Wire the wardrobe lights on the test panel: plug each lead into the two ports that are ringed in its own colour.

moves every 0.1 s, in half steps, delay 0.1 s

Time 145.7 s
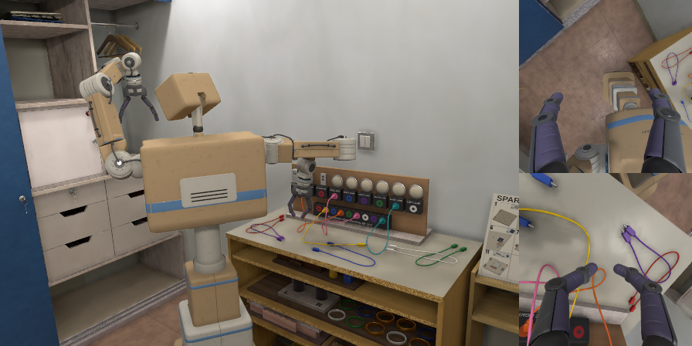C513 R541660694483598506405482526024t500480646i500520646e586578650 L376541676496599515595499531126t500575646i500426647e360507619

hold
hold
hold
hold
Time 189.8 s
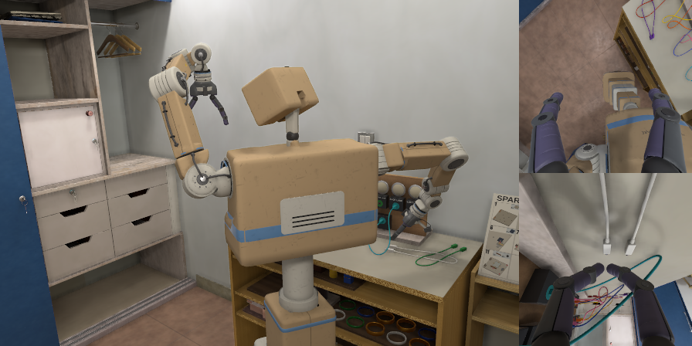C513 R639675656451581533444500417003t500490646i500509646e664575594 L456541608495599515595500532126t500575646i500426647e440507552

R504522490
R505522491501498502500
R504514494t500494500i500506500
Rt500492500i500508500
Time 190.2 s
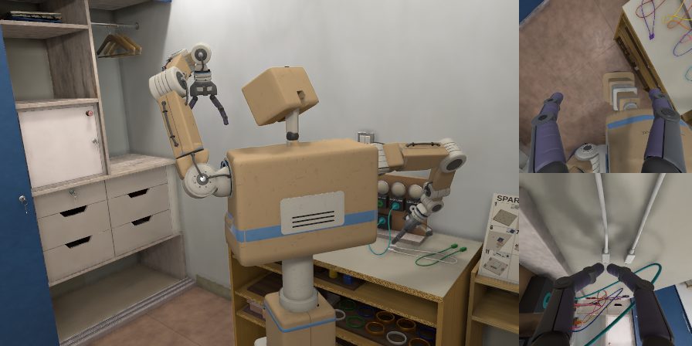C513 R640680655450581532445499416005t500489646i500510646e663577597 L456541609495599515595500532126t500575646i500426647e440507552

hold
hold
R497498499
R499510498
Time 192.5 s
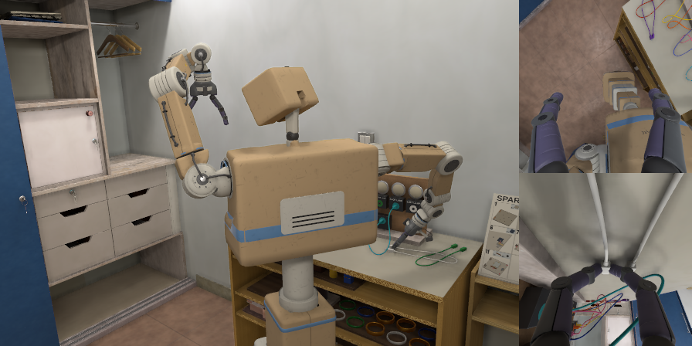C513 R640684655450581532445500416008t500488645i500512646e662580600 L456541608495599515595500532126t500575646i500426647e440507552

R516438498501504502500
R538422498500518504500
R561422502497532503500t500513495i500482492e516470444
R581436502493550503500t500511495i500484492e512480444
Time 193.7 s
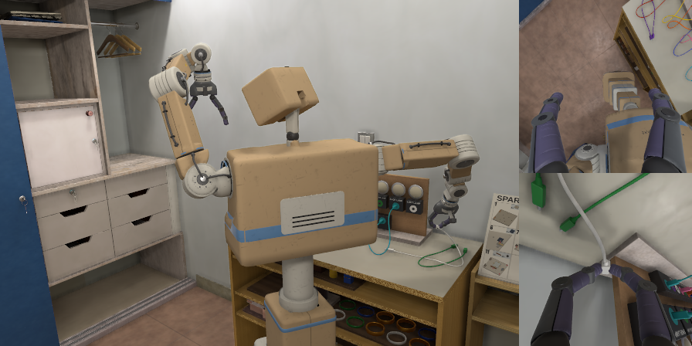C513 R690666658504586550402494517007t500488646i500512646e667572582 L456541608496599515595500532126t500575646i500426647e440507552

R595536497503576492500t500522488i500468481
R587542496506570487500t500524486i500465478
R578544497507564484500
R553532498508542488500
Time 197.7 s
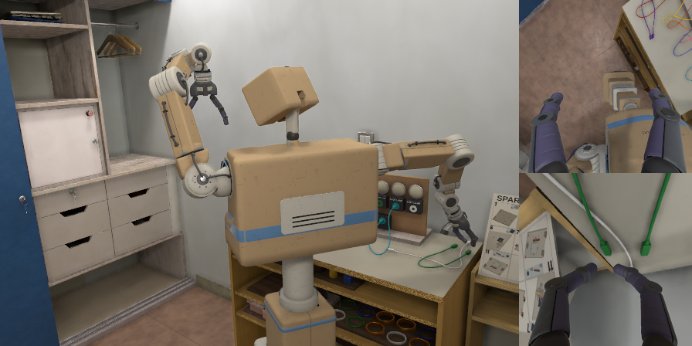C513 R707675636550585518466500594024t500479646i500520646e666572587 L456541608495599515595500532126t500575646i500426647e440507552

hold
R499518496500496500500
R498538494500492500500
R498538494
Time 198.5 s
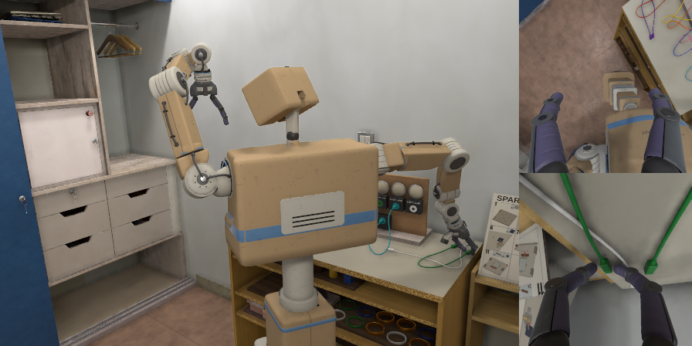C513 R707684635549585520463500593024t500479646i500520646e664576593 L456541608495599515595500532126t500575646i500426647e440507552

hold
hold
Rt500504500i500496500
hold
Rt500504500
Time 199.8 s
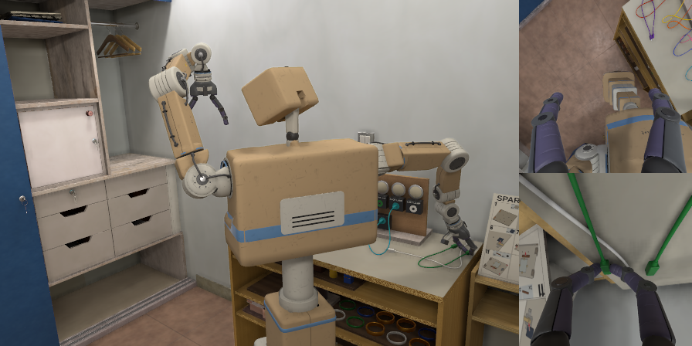C513 R707684635549585520463500593008t500488645i500513646e664576594 L456541608495599515595500532126t500575646i500426647e441507552

hold
Rt500521489i500467480
Rt500516492i500474486
Rt500510496i500482492
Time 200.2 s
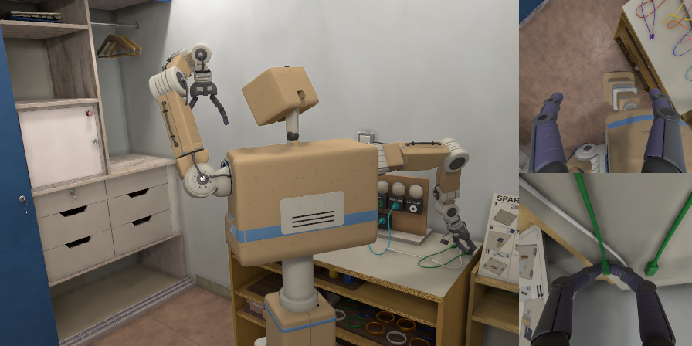C513 R707684635549585520462500593007t500489645i500512646e664576594 L456541608495599515595500532126t500575646i500426647e440507552

R497496499500498500500t500509496
R490488502503494501500
R483478505503486501500t500510496
R476470505503474501500
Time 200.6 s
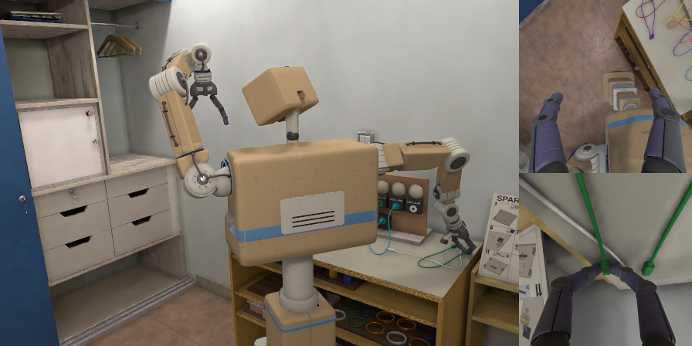C513 R705683636548585523458499591008t500488645i500512646e665574591 L456541609495599515595500532126t500575646i500426647e440507552

R471470507503462501500
R469484508500452500500
R468502511497450499500i500483492
R472512511497460497500
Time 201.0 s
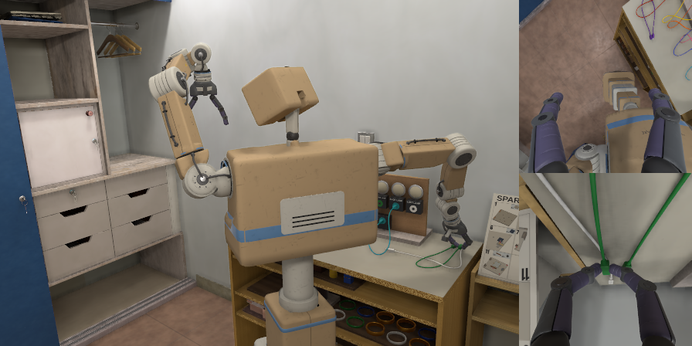C513 R698680639538585536431500573008t500487645i500512646e666571586 L456541608496599515595500532126t500575646i500426647e440507552

R478516509499472498500
R483514505502484499500
R486508501503492501500
R491504499
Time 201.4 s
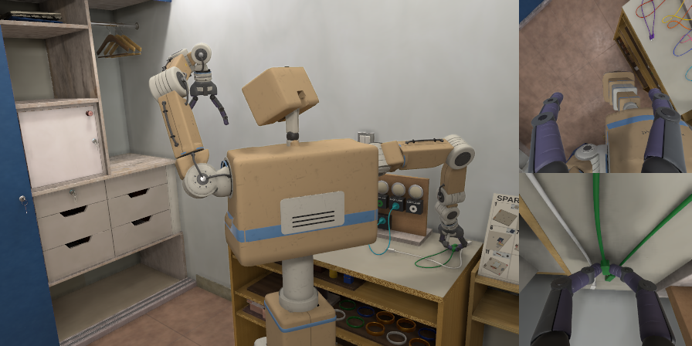C513 R694684641533585542421500562008t500487645i500512646e666572588 L456541608495599515595500532126t500575646i500426647e440507552

hold
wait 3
Rt500508497i500487495
Rt500503499i500495498
Rt500499500i500501500
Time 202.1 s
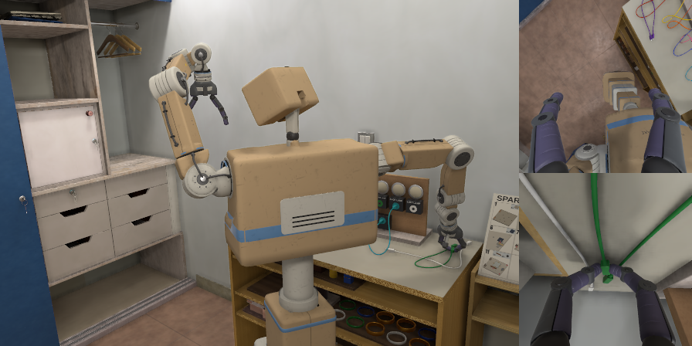C513 R694684641533585542422500562009t500487646i500512646e666572589 L456541608495599515595500532126t500575646i500426647e440507552

Rt500497500i500503500
Rt500496500i500504500
hold
Rt500498500
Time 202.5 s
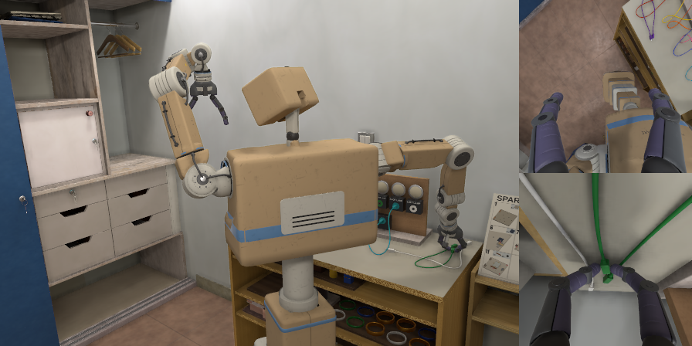C513 R694684641533585542422500562017t500483646i500516646e666572589 L456541608495599515595500532126t500575646i500426647e440507552

Rt500498500i500502500
Ri500502500
R499494498t500498500
R499488498
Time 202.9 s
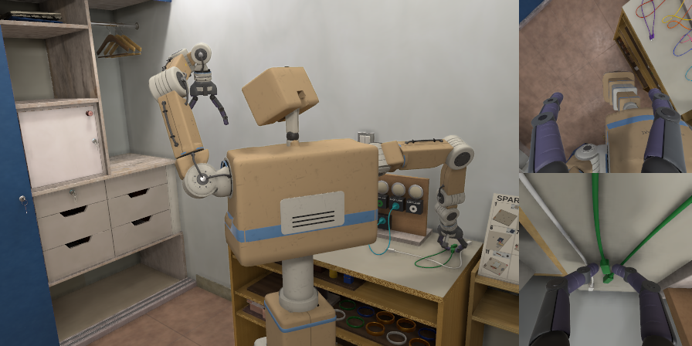C513 R694684641533585542422500562021t500481646i500518646e666572588 L456541608495599515595500532126t500575646i500426647e440507552

R499478496
R499470496t500499500i500502500
R500462500498504501500e505490474
R502462506498510501500
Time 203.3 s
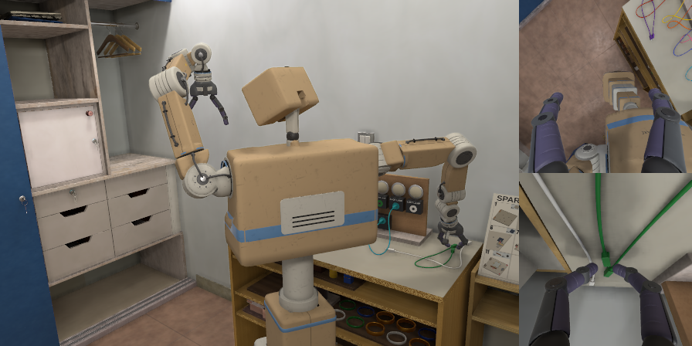C513 R694679641533585541422500563023t500480646i500520646e667569584 L456541608495599515595500532126t500575646i500426647e440507552

R511470523499524503500
R521478541499538503500
R521486543500536500500
R518492534499526498500
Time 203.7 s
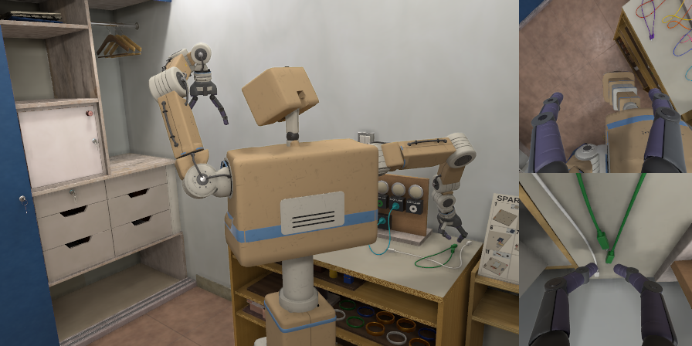C513 R698674648540586532438499578024t500480646i500520646e666571588 L456541609495599515595500532126t500575646i500426647e441507552

R511498522499516498500
R507500512
R504500505
hold
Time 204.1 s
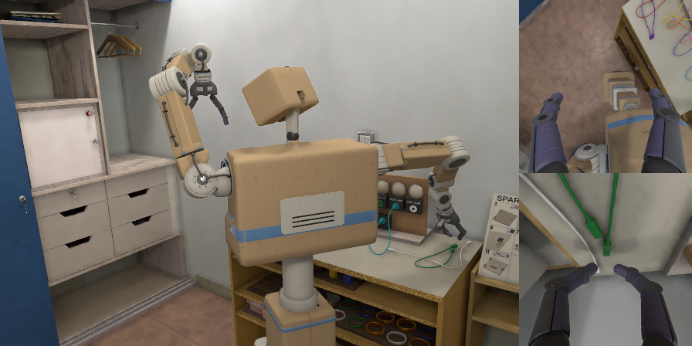C513 R700675652543586529443500582024t500480646i500520646e665574592 L456541608495599515595500532126t500575646i500426647e440507551

R500498500500502500500
hold
hold
hold
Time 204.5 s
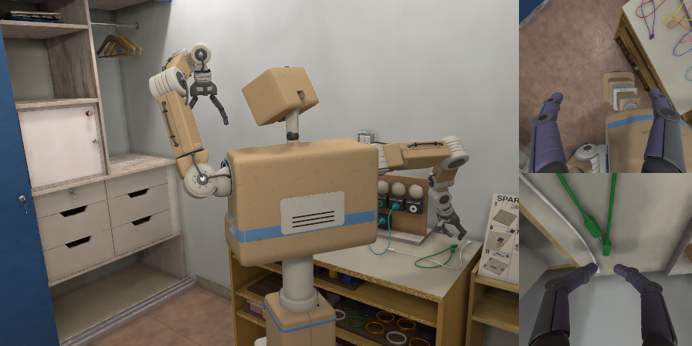C513 R701675652543586529444500583024t500480646i500520646e665574593 L456541608495599515595500532126t500575646i500426647e440507552

R495516498500504500500
R493536498500506500500
R495538498502504499500
R497528497
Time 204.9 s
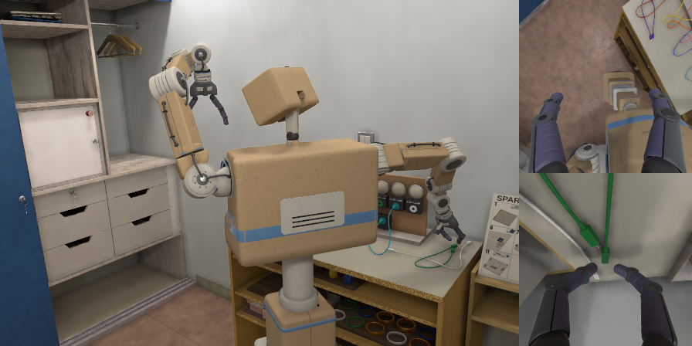C513 R700681652544586528446500584024t500480646i500520646e663577597 L456541609496599515595500532126t500575646i500426647e440507552

R499516496
R499508496
R497504497500500500500
hold
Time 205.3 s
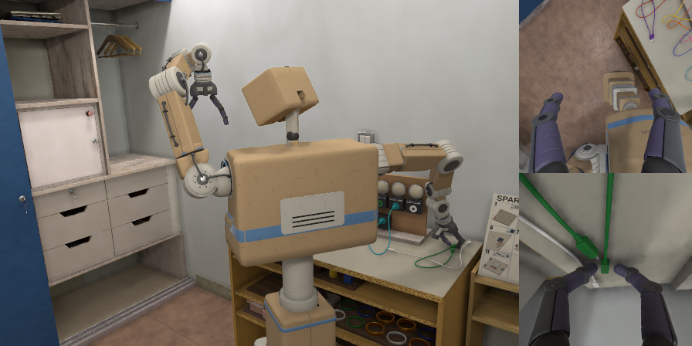C513 R700684652544585528447500585024t500480646i500520646e662579599 L456541608495599515595500532126t500575646i500426647e440507551

hold
Rt500504500i500496500
hold
hold
Rt500504500i500496500
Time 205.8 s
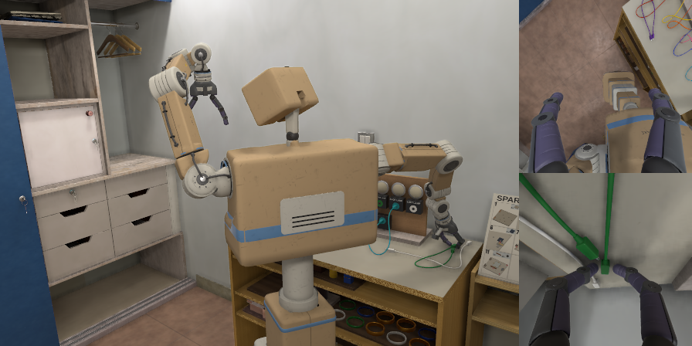C513 R700684652544586528447500585019t500482646i500517646e662579599 L456541608495599515595500532126t500575646i500426647e441507552

R499498498500500500500t500504500i500496500
Rt500504500i500496500
Rt500504500i500496500
Rt500505500i500496500
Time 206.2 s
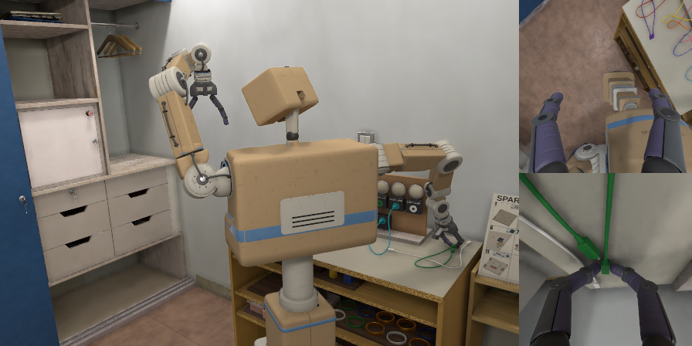C513 R700684652544586527447501585012t500486646i500514646e662579600 L456541608495599515595500532126t500575646i500426647e441507552

R498498501t500504499i500494498
Rt500514493i500479490
Rt500523487i500467480
Rt500526485i500464476
Ri500463476
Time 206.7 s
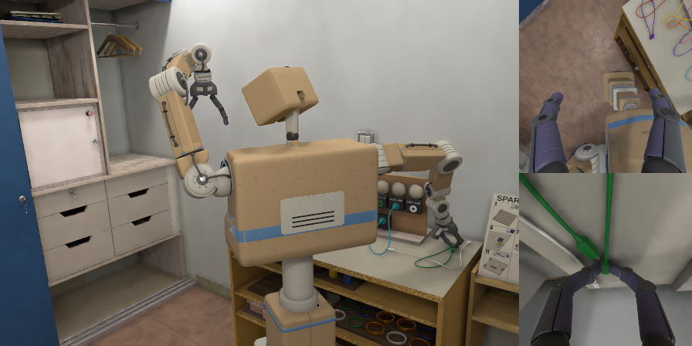C513 R700684652544586527447500585006t500489645i500512646e662579600 L456541609495599515595500532126t500575646i500426647e441507552

hold
Rt500519490i500470483
Rt500513494i500478490
Rt500510496i500482493
Ri500482492
hold
R499482496t500512495
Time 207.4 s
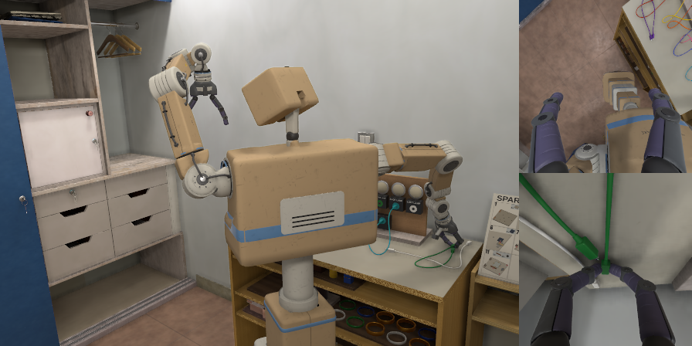C513 R700684652544586527447500585008t500488645i500512646e662579600 L456541608496599515595500532126t500575646i500426647e440507552

R497452497502500499500t500511495
R495420498505498502500
R491396499508498503500t500513494i500480490
R485382500513496506500t500516493i500476488
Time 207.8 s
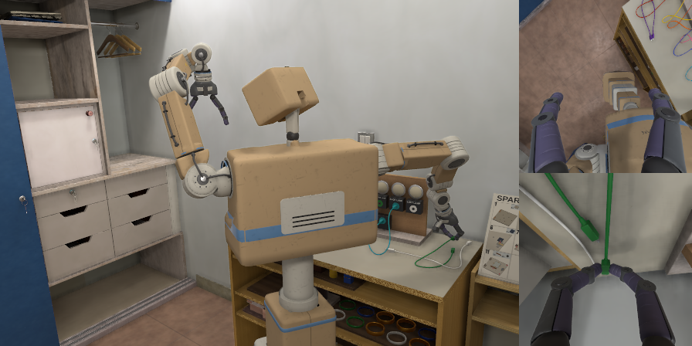C513 R698667652542585532446496584008t500488645i500512646e666572589 L456541608495599515595500532126t500575646i500426647e440507551

R479372502515494505500t500518491i500473485e511470414
R477374503517492504500t500521489i500470482e506478422
R475370503519492503500t500523487i500466479
R475372503520492503500t500525486i500464477
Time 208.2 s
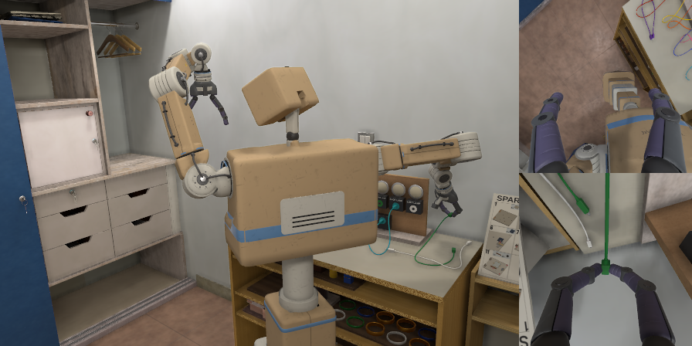C513 R694643653538582543442485580007t500488645i500511646e667565572 L456541608495599515595500532126t500575646i500426647e440507552

R475372503520490503500
R474374504522490502500
R465376505524488501500
R444392510522486502500
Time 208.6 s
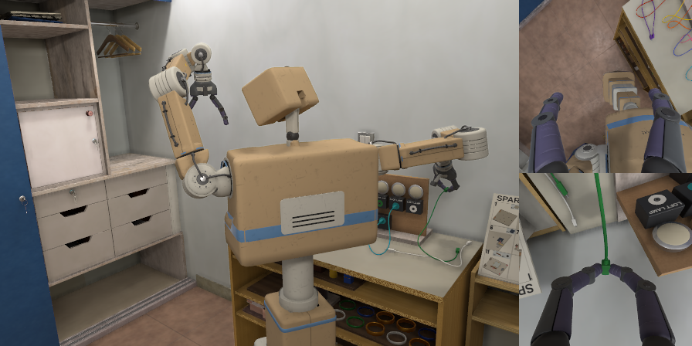C513 R687614655533573560436471571006t500489645i500511646e665560560 L456541608495599515595500532126t500575646i500426647e441507552

R414420517519482505500
R396458524514478509500e501510497
R382494528508478510500
R382522528504478511500
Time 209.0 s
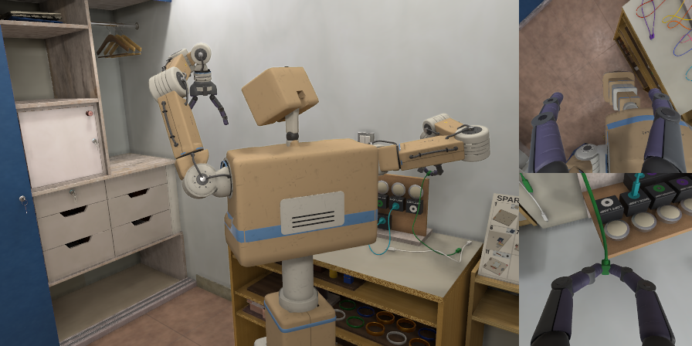C513 R667607660521569569429462559006t500489645i500511646e665560559 L456541608495599515595500532126t500575646i500426647e441508552

R384540527500478511500t500522488i500466479
R389546525496480510500t500523487i500465478
R387552525492482512500t500522488i500466479
R390552526489482511500t500518491i500472484
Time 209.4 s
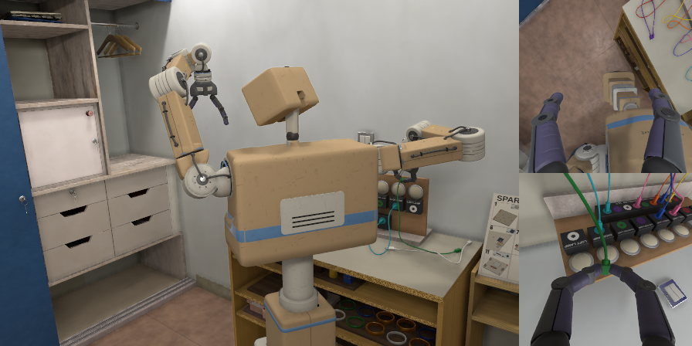C513 R643617666506572569424458550007t500488645i500511646e667563571 L456541608495599515595500532126t500575646i500426647e441507552

R387556525488482507500t500513494i500479490
R387554523484484502500t500511496i500482492
R389548523482486498500
R408542524483492494500
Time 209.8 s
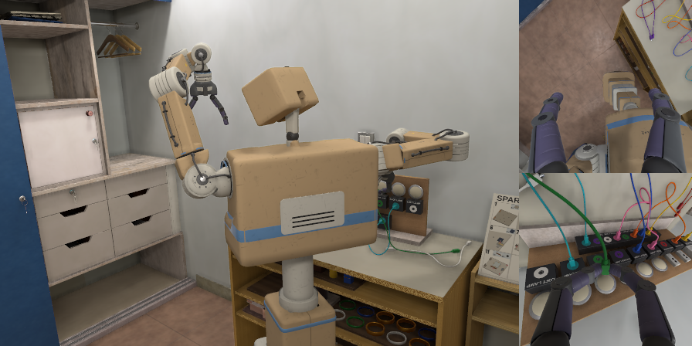C513 R619630672496579561419462545008t500487646i500511646e663570597 L456541609495599515595500532126t500575646i500426647e441507552

R444540527485498489500t500513494i500481491
R466538529485502484500e445522595 Le501500502
R485536527486506482500t500512495i500483492e444490582
R524524529487512473500t500515493i500479489e449462566 Le500502506
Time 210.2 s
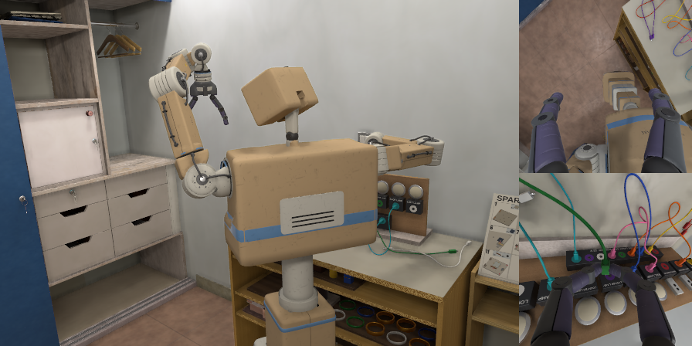C513 R610639678505586551417475549008t500488646i500512646e652575618 L456541608495599515595500532126t500575646i500426647e441507551

R563518529486518465500t500517492i500475487e452454552
R569518528489518468500t500521489i500470483e455460544
R552526522493514477500t500523487i500467480e462476534
R532528515496508484500t500525485i500464476e470494527
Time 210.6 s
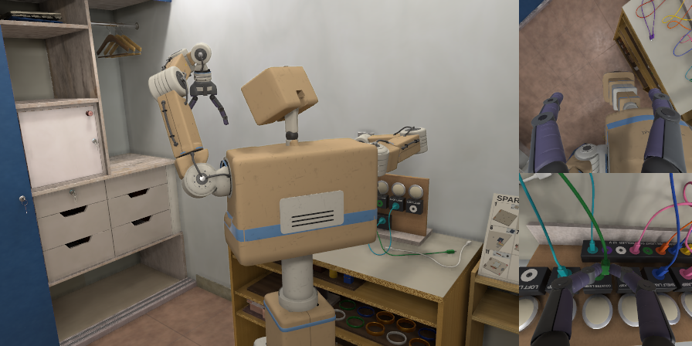C513 R623644684529586542420497560007t500488645i500511646e643567627 L456541609495599515595500532126t500575646i500426647e441507551

R514520507t500525486e483500516
R505512502t500522488i500466479
R500504500t500516492i500474486
R499502498t500510496i500482492
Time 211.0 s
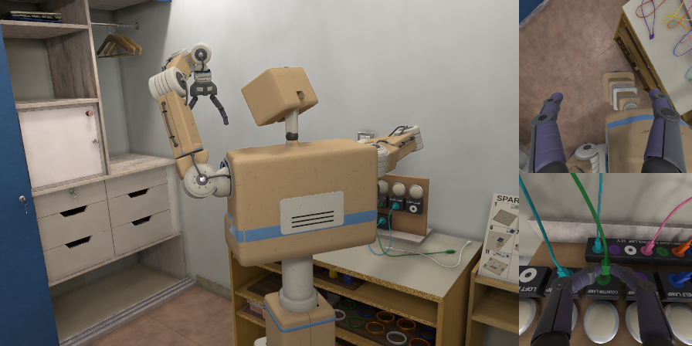C513 R625648686532585541421500561007t500488645i500512646e641567628 L456541608495599515595500532126t500575646i500426647e441507551

R499500498
hold
Rt500512495i500483492
hold
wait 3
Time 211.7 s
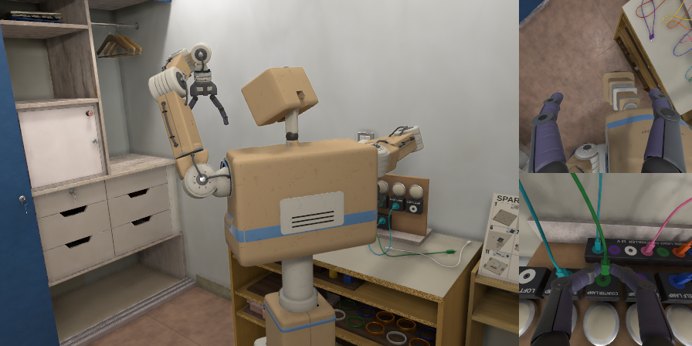C513 R625648686532585541421500561008t500487646i500511646e642567628 L456541608495599515595500532126t500575646i500426647e441507551

R499496496
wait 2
R509496505498504501500
R518494512497506503500
R516496513
R513496510
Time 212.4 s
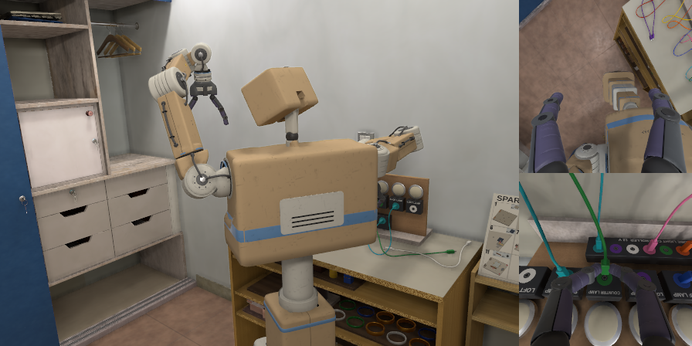C513 R628648688532586539422500563008t500487646i500511646e642567628 L456541608496599515595500532126t500575646i500426647e441507551

R507496508
R506494509
R505496507
R504496505
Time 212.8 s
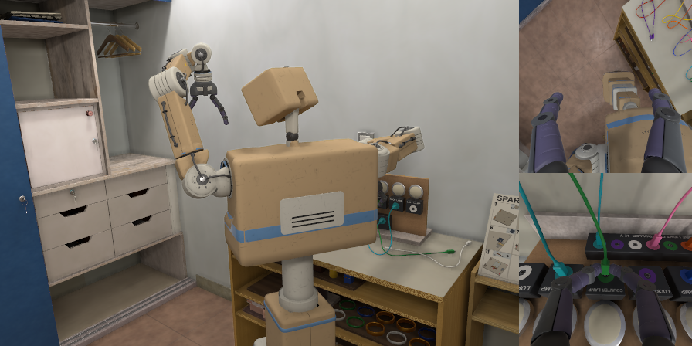C513 R630648691531586539422500563008t500487646i500511646e642568628 L456541608495599515595500532126t500575646i500426647e441507551

R504496505
R506498504t500515493i500479490
R507498506t500517491i500475487
R507498506t500520490i500472485
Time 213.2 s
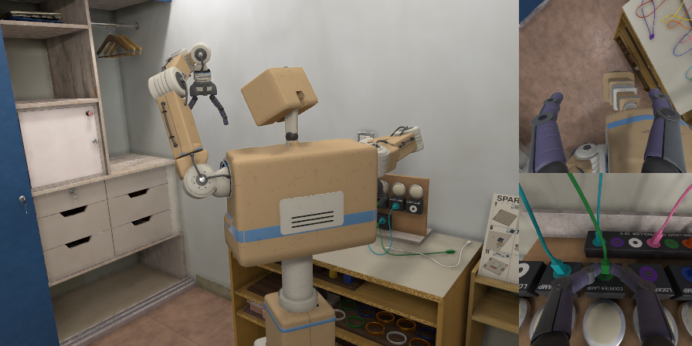C513 R630648692531587539422500563007t500488645i500511646e642568628 L456541608496599515595499532126t500575646i500426647e441507551

R511498511t500522488i500468481
R514500514t500524487i500465478
Rt500525486i500464477
hold
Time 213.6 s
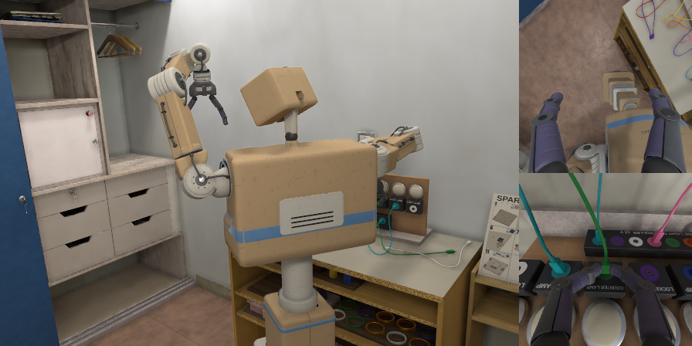C513 R631648693531587539422500563006t500489645i500511645e642568628 L456541608496599515595499532126t500575646i500426647e441508552

hold
R511500511
R513502512 L504498499
R513502512502502499500
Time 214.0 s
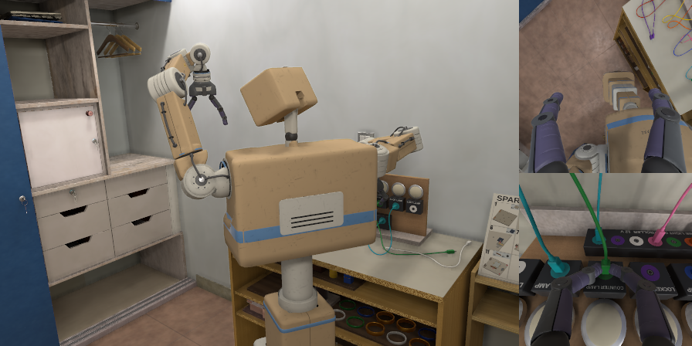C513 R631649693531587539422500562006t500489645i500511645e641568629 L456541608496599515595499532126t500575646i500426647e441508552

hold
hold
R513500510
hold
